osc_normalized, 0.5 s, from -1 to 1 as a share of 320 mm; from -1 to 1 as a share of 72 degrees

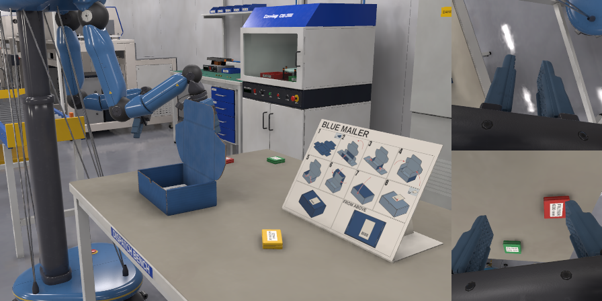R 424 -478 960, 27 -6 -96, -21 97 -12, 83. L 280 -32 883, -46 -54 -70, 43 55 -71, 27. Base. Camera -426 -2126 1342, 47 85 -24, 87 -49 -1

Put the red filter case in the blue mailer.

[0.186, 0.141, -0.261, 0.039, 0.193, -0.002, -0.77, 0.000, 0.000, 0.000, 0.000, 0.000, 0.000, 0.42, 0.000, 0.000, 0.000]
